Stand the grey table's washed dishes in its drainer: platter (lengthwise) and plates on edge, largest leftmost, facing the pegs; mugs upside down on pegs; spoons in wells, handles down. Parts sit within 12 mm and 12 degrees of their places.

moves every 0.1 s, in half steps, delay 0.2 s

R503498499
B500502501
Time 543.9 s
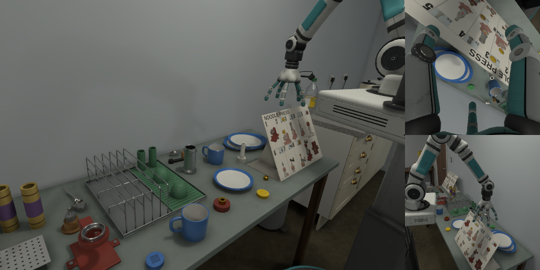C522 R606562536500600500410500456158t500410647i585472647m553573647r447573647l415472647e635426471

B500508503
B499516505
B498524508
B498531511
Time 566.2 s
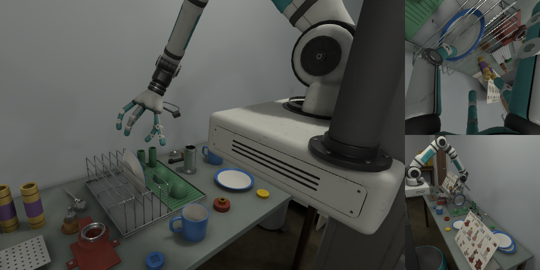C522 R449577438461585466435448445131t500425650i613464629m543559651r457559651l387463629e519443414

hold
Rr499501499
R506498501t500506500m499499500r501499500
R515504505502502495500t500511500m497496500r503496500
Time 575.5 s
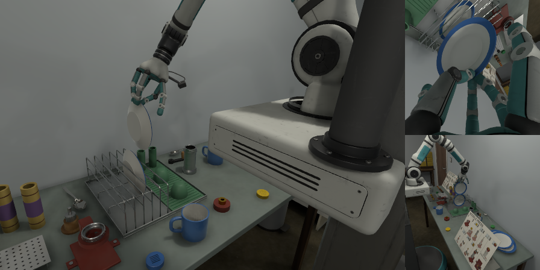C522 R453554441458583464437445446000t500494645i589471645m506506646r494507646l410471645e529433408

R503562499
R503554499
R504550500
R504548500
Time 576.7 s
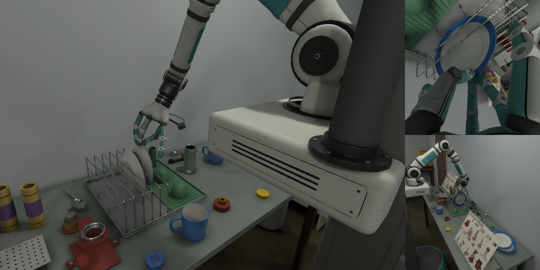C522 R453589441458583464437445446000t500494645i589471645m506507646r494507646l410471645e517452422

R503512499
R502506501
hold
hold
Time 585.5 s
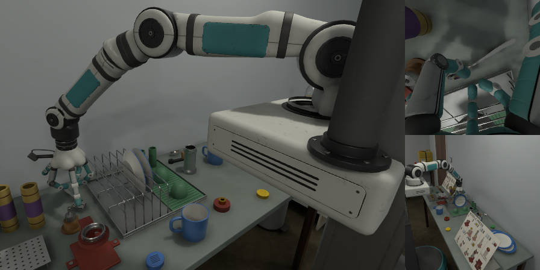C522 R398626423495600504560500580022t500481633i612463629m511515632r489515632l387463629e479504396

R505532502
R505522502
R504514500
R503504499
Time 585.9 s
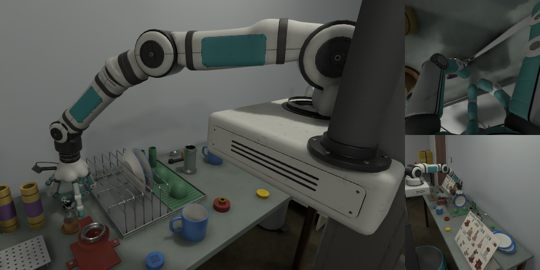C522 R398636424495600504560500580022t500481633i612463629m511515632r489515632l387463629e480512396

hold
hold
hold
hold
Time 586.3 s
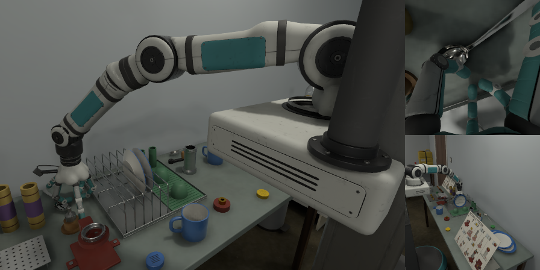C522 R398637424495600504560500580022t500481633i612463629m511515632r489515632l387463629e480513396

R502490501
R500480500
R498466499
R496454498
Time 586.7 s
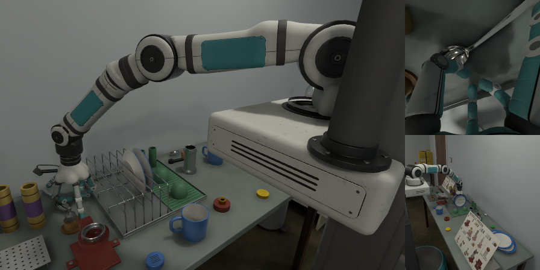C522 R398635424495600504560500580022t500481633i612463629m511515632r489515632l387463629e479511396

R495442498
R491434496
R486434492
R480438485500502500500
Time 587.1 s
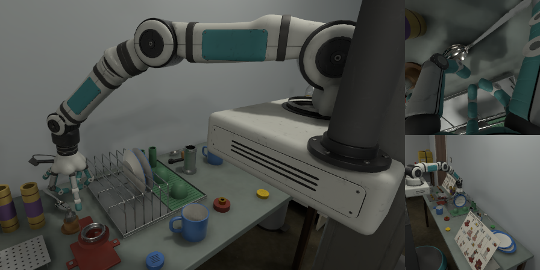C522 R396624423494600504560500580022t500481633i612463629m511515632r489515632l387463629e479502396

R472446479501504503500
R468456477501506503500
R475470482
R486482487500502500500
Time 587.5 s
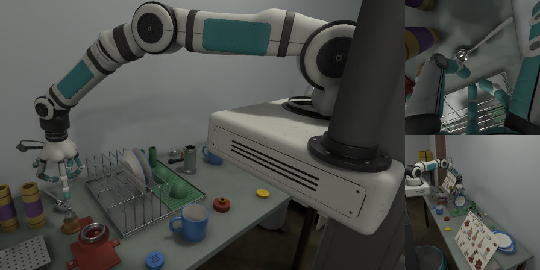C522 R390613419493600505562500578022t500481633i612463629m511515632r489515632l387463629e479497393

R494490493
hold
hold
hold
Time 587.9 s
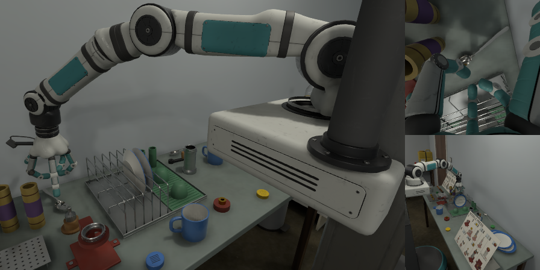C522 R387611418493600505563500578022t500481633i612463629m511515632r489515632l387463629e478498392

R505496502 B500501500
R510496507 B500504500
R513496510 B500507500
R517498512 B500510500
R520498513 B500512500
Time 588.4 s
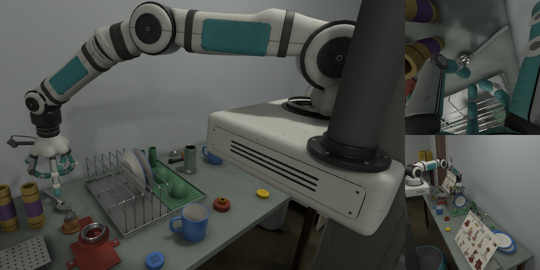C522 R387611418493600505563500578022t500481633i612463629m511515632r489515632l387463629e477497392

R525498518 B500514500
R524496519 B500514500
R524496519 B500514500
R525498518 B500514500
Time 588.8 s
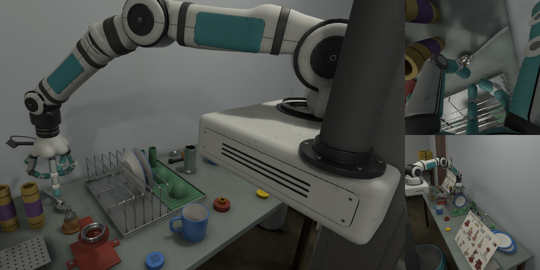C522 R387611418493600505563500578022t500481633i612463629m511515632r489515632l387463629e474493390

R523496517 B500514500
R520498515 B500512500
R517498512 B500509500
R514496508 B500506500
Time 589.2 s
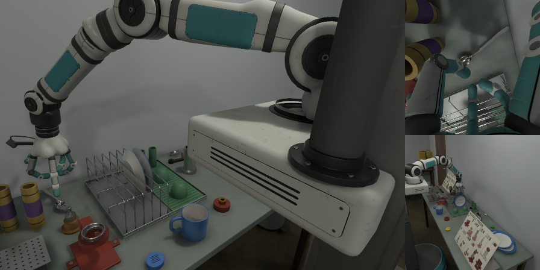C522 R387611418493600505563500578022t500481633i612463629m511515632r489515632l387463629e471489388

R511496505 B500504500
hold
hold
hold
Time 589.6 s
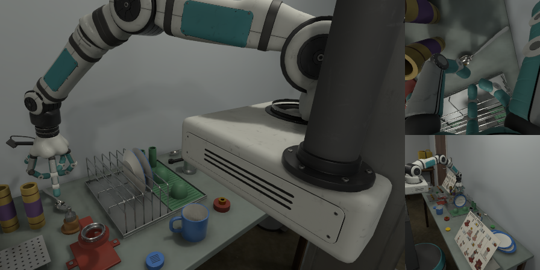C522 R387611418493600505563500578022t500481633i612463629m511515632r489515632l387463629e470488388

R508496501495504498500
R514500504491506496500
R506528507494502499500
R496558509496498505500
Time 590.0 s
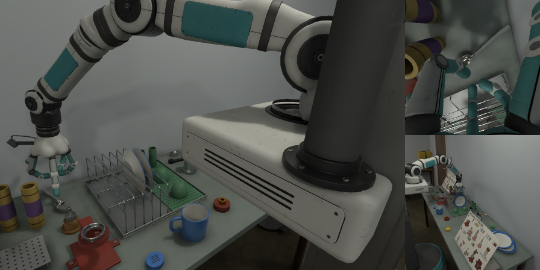C522 R388611418495600502565502576022t500481633i612463629m511515632r489515632l387463629e470489389

R493568510489498515500
R494560513481500524500
R496548514477502527500
R498540510479502523500
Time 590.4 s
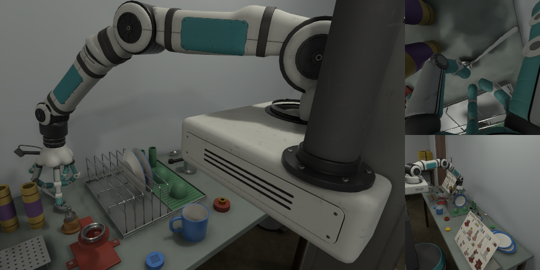C522 R386624420486599493563514576022t500481633i612463629m511515632r489515632l387463629e471500393

R498532505487502514500
R496526498495500507500
R495524496
R495524496
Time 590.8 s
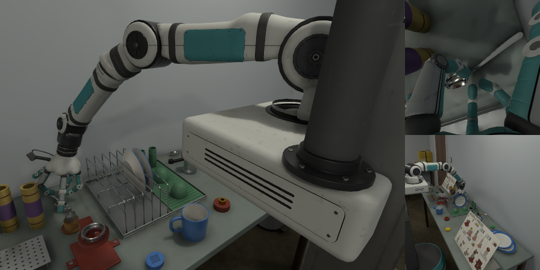C522 R385632421475595483562529573022t500481633i612463629m511515632r489515632l387463629e472508397

R497518497
R499512497
hold
hold
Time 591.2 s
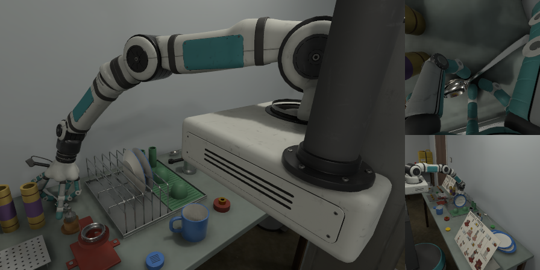C522 R383637420475595483562529573022t500481633i612463629m511515632r489515632l387463629e472514397

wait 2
Rt500502500m499499500r501499500
Rt500505500m498496500r503496500
Rt500505500
Rt500505500m497496500r503496500
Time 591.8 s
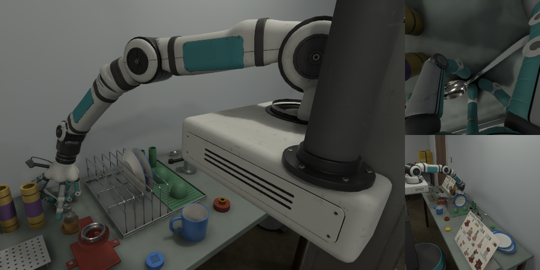C522 R383637420475595483562529573021t500482633i612463629m511515632r489515632l387463629e473514397

Rt500505500m497496500r503496500
Rt500505500m497496500r503496500
Rt500505500m497496500r503496500
Rt500505500m497496500r503496500
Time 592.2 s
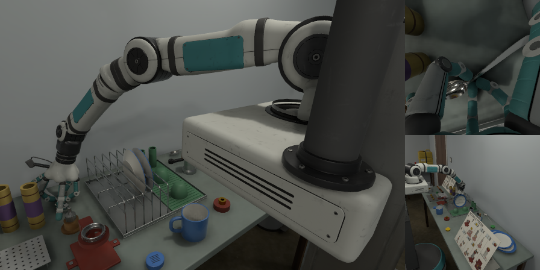C522 R383637420475595483562529573009t500489633i612463629m508510633r493510633l387463629e473514397

Rt500500499m496496500r500500499
Rt500503497i500500501m498498497r502497497
Rt500504496i498501502m497498496r503496496l502501502
Rt500505497i496501504l503501503
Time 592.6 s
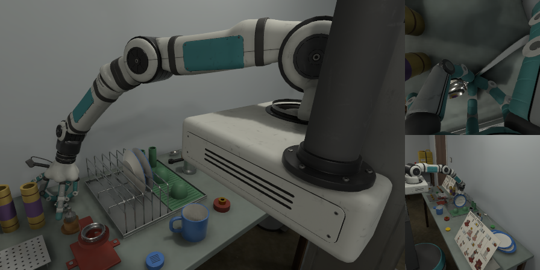C522 R383637420475595484562529573004t500490634i612463629m506507634r493509634l387463629e473514397

R505498498t500504498i494502505m497498497l504501503
R505492498i494502505m497497497
R503486497499502502500l502501502
R503472497l504502503
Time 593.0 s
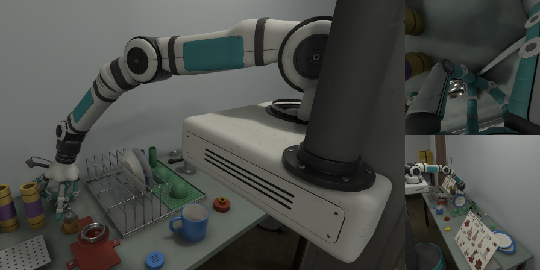C522 R384637420475595483562529573004t500492632i608465633m506508633r493509633l391464632e472513397

R506458496
R507436494498500499500i499500501l502501502
R513420490495500496500l501500501
R519404486492500492500
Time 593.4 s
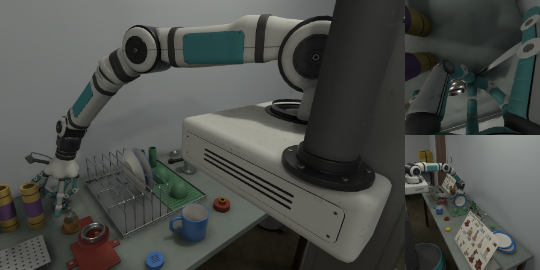C522 R384630420474595483562530572003t500492633i605466635m507507633r494508633l395466636e472503397

R523396482492500492500l500500499
R527388479494498493500l500500499
R528384475498498495500l501500500
R522382479503498499500
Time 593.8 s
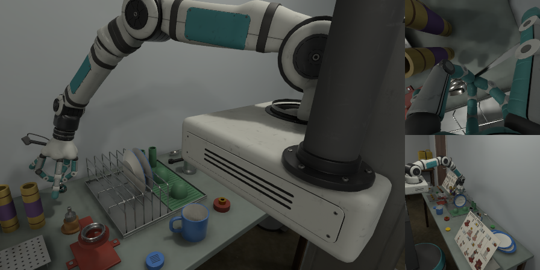C522 R388610416478595479564530571003t500492633i605466636m507507633r494508633l395466636e475483396

R514384482505500504500
R507396488506500507500
R503412493506500507500
R502436496
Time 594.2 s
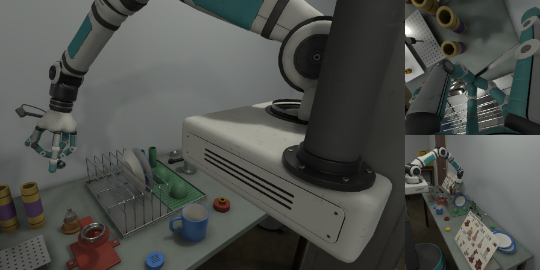C522 R392585412477595481563530572003t500492633i605466636m507507633r494508633l396466636e482462391

R503458499501500503500
R503478499
R502490501500500500500
hold
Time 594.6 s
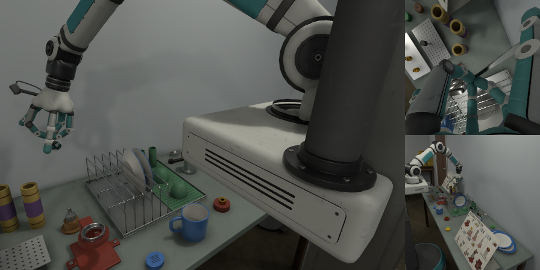C522 R391574412474595483562530573003t500492633i605466636m507507633r494508633l396466636e485455389

hold
hold
B499495500
B499486500
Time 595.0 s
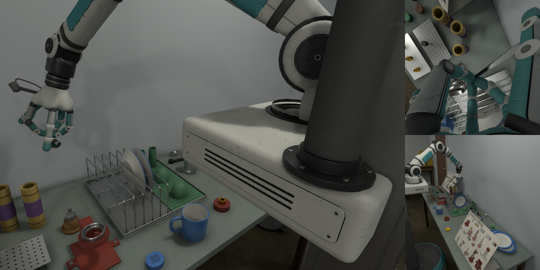C522 R391573412474595483562529573003t500492633i605466636m507507633r494508633l396466636e485455389

B498475500
B497464500
Rt500503498m496498497r504497497l499500500 B495455500
B495448500
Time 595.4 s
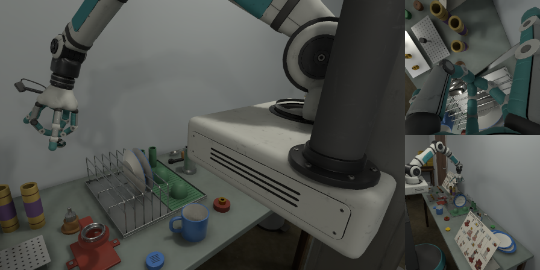C522 R397573416474595483562529573003t500492633i605466636m507507633r494508633l396466636e493455395

B494443500
B494438501
B493434501
B493432500
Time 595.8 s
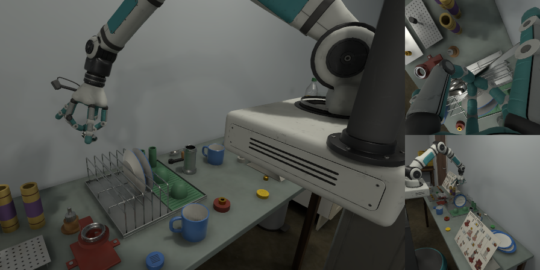C522 R417573429474595483562529573003t500492633i605466636m507507633r494508633l395466636e513455408

B493432500
B494434500
B494438500
B495442500
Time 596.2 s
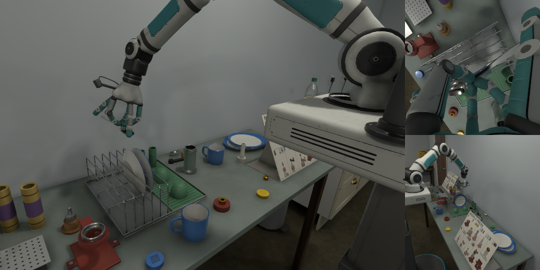C522 R441573446474595483562530573003t500492633i605466636m507507633r494508633l395466636e537455425

B495448501
B496456501
B496465500
B497474500
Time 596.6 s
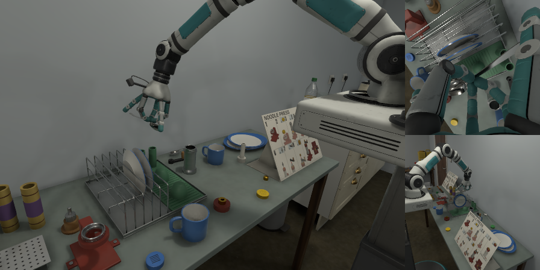C522 R460573460474595483562530573003t500492633i605466636m507507633r494508633l395466636e555456438

B498484500
hold
Rt500502498m495499497
hold
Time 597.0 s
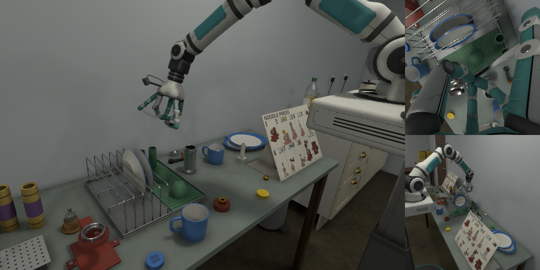C522 R469573466474595483562530573003t500492633i605466636m507507633r494508633l395466636e562455443

Rm497498497r503497497
hold
Rt500503498
hold
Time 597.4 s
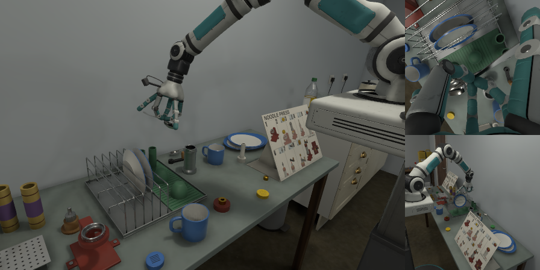C522 R468573465474595483562529573003t500492633i605466636m507507633r494508633l395466636e562455443

hold
hold
R504496500504496500500
R504496502508488497500
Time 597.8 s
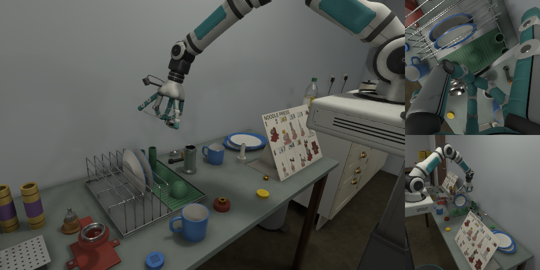C522 R468573465474595483562529573003t500492633i605466636m507507633r494508633l395466636e562455443

R504494500516480494500
R506496501522474490500
R506494501527466488500
R507496503532460486500
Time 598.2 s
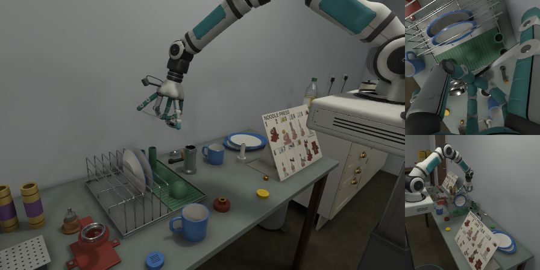C522 R469573466479597489554521581003t500492633i605466636m507507633r494508633l395466636e561455441

R505496504536460483500
R507496505536460483500
R505498504536460483500
R505498504537460481500
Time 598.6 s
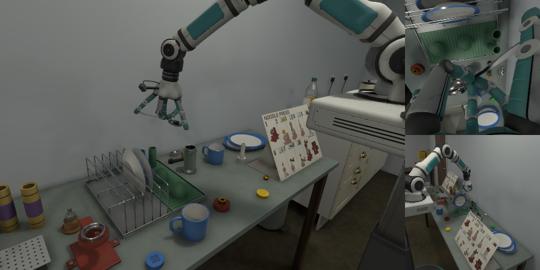C522 R470573467491599509529494596003t500492633i605466636m507507633r494508633l395466636e558457435

R504500506537462481500
R503500508535462480500
R501500507536462478500
R500500509537462479500
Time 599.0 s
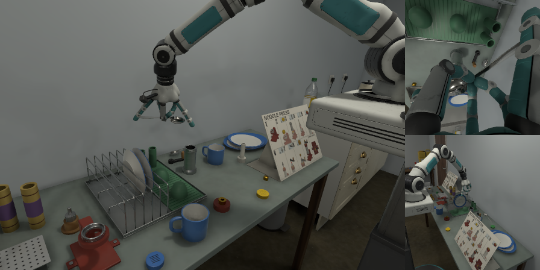C522 R470573469499594533498467594003t500492633i605466636m507507633r494508633l395466636e555459429

R499500508537462479500
R498498510537464479500
R495500511537464479500
R493502510536464478500
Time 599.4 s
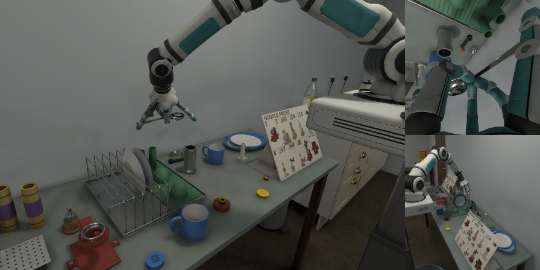C522 R469573472500582557465446577003t500492633i605466636m507507633r494508633l395466636e552463424

R491500511537464479500t500502499r503496497
R489498510537464479500
R485498509537464479500
R485500509537464479500
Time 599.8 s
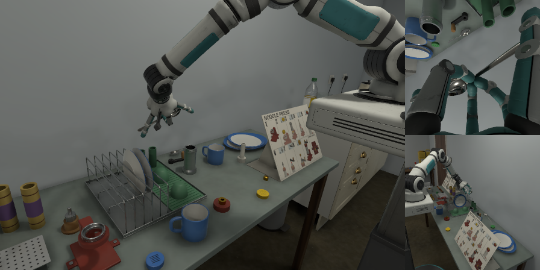C522 R467573475494564577438437547003t500492633i605466636m507507633r494508633l395466636e549468420

R483500508537464479500
R482500507539464480500
R480502506539462480500
R478504506537462479500
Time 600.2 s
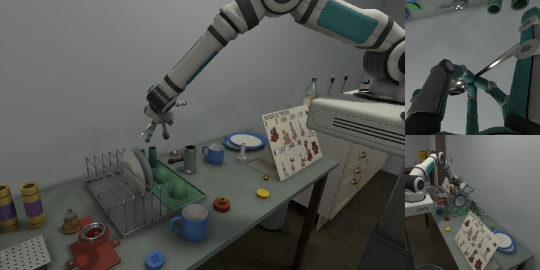C522 R462573477480543588420441511003t500492633i605466636m507507633r494508633l395466636e546474418

R476506505537464481500
R474506504538464482500
R475508502538462482500
R476508500538462482500
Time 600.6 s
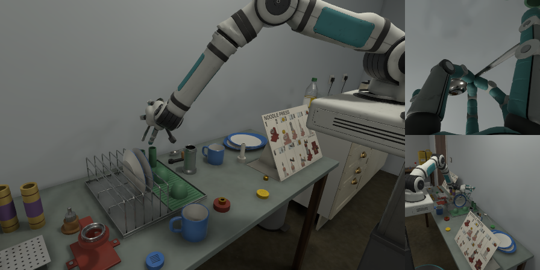C522 R456574479460523589414456473003t500492633i605466636m507507633r494508633l395466636e544481419

R475508498538462484500
R477510499538462484500
R481510498534466487500
R486510496526470490500
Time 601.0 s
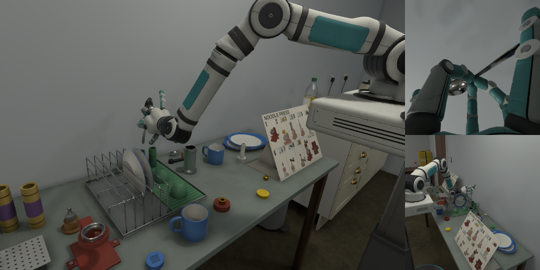C522 R449576478438505579422480440003t500492633i605466636m507507633r494508633l395466636e543487424

R491506496518478493500
R496502498513486495500
R501500498
R503498499503498499500
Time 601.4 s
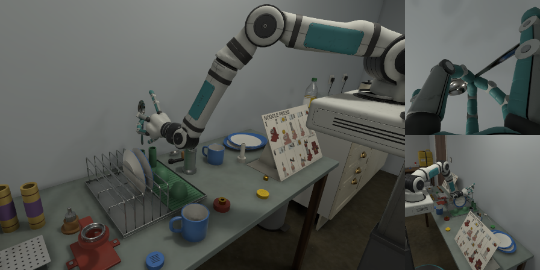C522 R445578477425497566434498425003t500492633i605466636m507507633r494508633l395466636e543491428

hold
hold
R504508502499500502500
R504520502498498504500
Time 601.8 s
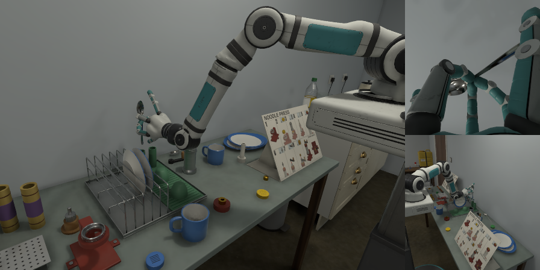C522 R445578477423497564436500423003t500492633i605466636m507507633r494508633l395466636e543491429

R504530502
R504536502497500503500
R504542500
R505544498500500500500
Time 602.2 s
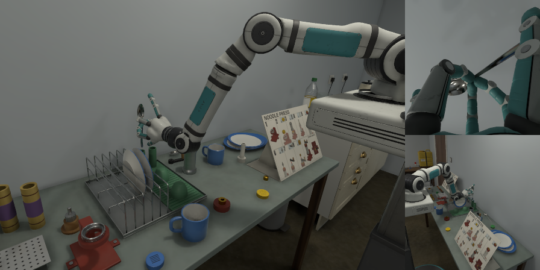C522 R445583478423496564436499423003t500492633i605466636m507507633r494508633l395466636e542498429

R506550496
R508558497
R508552497
R509548495
